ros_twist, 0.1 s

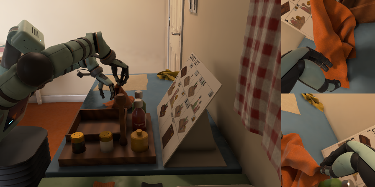R 611 30 157, 0 0 -100, 87 50 0, 0, tips 11 33 105, 18 42 105, 4 42 105. L 530 166 40, 0 0 -100, -94 35 0, 32, tips 12 -17 105, 18 -62 106, 3 -61 105. Base. Camera 693 -913 482, 0 93 -37, 100 -1 -2

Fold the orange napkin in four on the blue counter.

right_twist: {linear: {x: 0.000, y: 0.000, z: 0.000}, angular: {x: 0.00, y: 0.00, z: 0.00}}
right_gripper: {position: 0.000}
right_thumb: {thumb_x: 0.000, thumb_y: 0.000, thumb_z: 0.000}
right_index: {index_x: 0.000, index_y: 0.000, index_z: 0.000}
right_middle: {middle_x: 0.000, middle_y: 0.000, middle_z: 0.000}
left_twist: {linear: {x: 0.003, y: 0.001, z: -0.007}, angular: {x: -0.01, y: 0.01, z: 0.17}}
left_gripper: {position: 0.032}
left_thumb: {thumb_x: 0.000, thumb_y: 0.000, thumb_z: 0.000}
left_index: {index_x: 0.000, index_y: 0.000, index_z: 0.000}
left_middle: {middle_x: 0.000, middle_y: 0.000, middle_z: 0.000}
cmd_vel: {linear: {x: 0.000, y: 0.000}, angular: {z: 0.00}}
